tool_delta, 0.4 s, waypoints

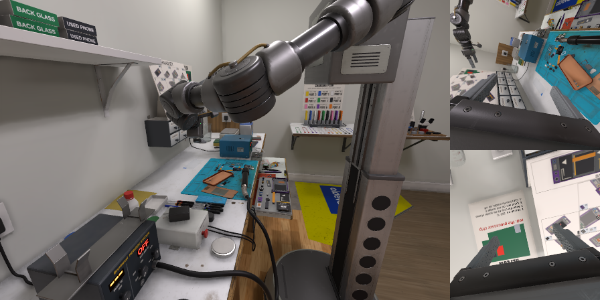R -152 -5 1435, -90 38 22, -24 0 -97, 110. L -93 163 828, 20 37 91, -1 93 -37, 110. Base. Camera 528, -1 30 95, 100 3 0

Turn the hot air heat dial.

R500500500 L492596394516454498500 B500500500
